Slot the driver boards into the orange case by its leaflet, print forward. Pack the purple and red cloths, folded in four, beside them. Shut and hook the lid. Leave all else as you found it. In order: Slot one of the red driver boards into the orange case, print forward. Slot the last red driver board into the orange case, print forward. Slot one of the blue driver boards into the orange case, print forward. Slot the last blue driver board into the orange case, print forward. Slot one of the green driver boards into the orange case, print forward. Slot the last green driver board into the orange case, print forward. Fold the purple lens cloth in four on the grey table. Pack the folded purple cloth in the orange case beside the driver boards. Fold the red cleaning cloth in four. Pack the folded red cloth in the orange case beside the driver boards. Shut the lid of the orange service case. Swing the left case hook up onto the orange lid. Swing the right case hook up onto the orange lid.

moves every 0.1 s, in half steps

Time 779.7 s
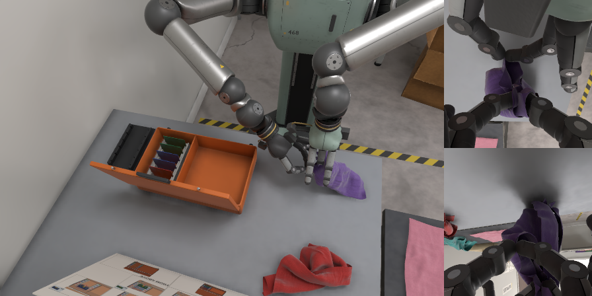C556 R545698361568564463548500588000t500489643i523577645m500505643r477586642e449620440 L554686360509600497532500595000t500510643i523413641m500494644r477423645e612593396

R501494502500500502500 L501498502501500502500
R501492502
R504488501501498502500 L504494501501500504500
R504482501503496505500 L504492501501500506500
R503474503503496507500 L504488499502500511500
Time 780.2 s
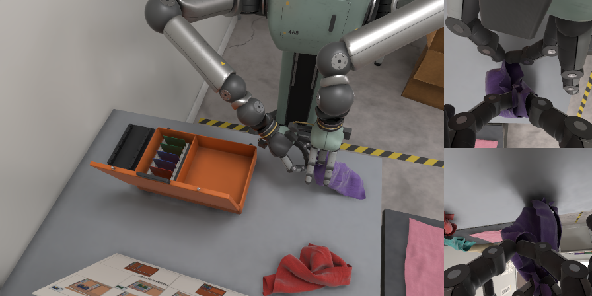C556 R545696361567566465546500589000t500489643i523577645m500505643r477586642e450618440 L555685360506600498532500595000t500510643i523413641m500494644r477423645e615593395

R505470503503496507500 L506486499504500511500
R505468503504494507500 L506484499504500511500e529498500
R503466503504494509500 L506482499505500514500
R503466503504494509500 L506482499505498514500
R503466503504494509500 L508480500503498513500
